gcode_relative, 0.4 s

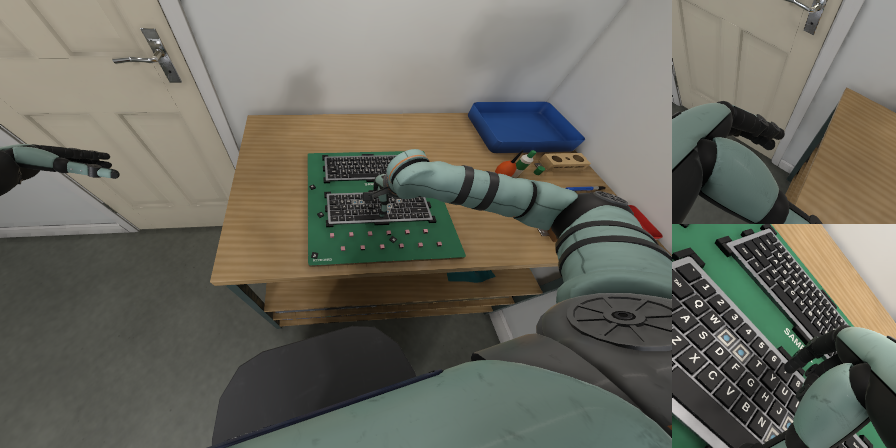R 465 -245 864, -10 1 -99, 98 -18 -10, 46, tips 13 -1 103, 13 80 103, 6 37 62. L 465 241 1102, 27 -78 -57, -79 -52 33, 81, tips 13 10 103, 18 -89 104, 3 -89 105. Camera 127 -19 1359, 51 -16 -84, -26 -97 3

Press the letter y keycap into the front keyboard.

T1 G91 G1 X-3.6 Y0.2 Z1.5 A0.1 B0.5 C0.0 S47.1
T1 M100 (thumb) -0.8 -1.1 -0.2
